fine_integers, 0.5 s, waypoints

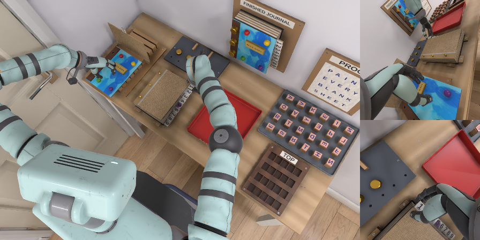R 567 132 54, 5 72 -69, -4 -69 -72, 20, tips 12 24 104, 20 56 105, 5 56 105. L 414 424 118, 0 0 -100, -83 55 0, 38, tips 12 -14 104, 20 -65 106, 5 -65 105. Base. Camera 163 -223 1029, 24 29 -92, 54 -83 -12
56663,13247,5428,-23319,761,-363,1959,1247,2359,10424,1999,5560,10522,545,5596,10529,41382,42430,11818,-14832,27691,-35,3780,1225,-1419,10446,2033,-6457,10553,537,-6462,10529,0,0,0

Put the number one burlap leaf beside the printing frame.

54258,15158,7753,-19833,656,-497,1982,1230,2339,10426,2020,5599,10552,541,5577,10525,41405,42306,11867,-14829,27684,-13,3804,1237,-1392,10447,2026,-6410,10550,532,-6425,10522,1,5,-1
